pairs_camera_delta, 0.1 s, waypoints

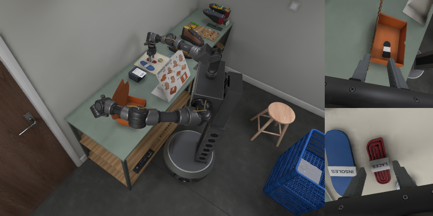R -110 -504 2123, -6 60 80, 46 -70 55, 56. L -348 10 1459, 19 -2 98, 97 18 -18, 36. Base. Camera 1443, 6 -60 -80

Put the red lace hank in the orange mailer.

R: position x=-1 y=+11 z=+16 rotation rx=+0.2 ry=+0.6 rz=+0.7 | L: position x=+1 y=+0 z=-1 rotation rx=+0.1 ry=-0.3 rz=+0.1 | base forward=+0 left=+0 turn_left=-0.1
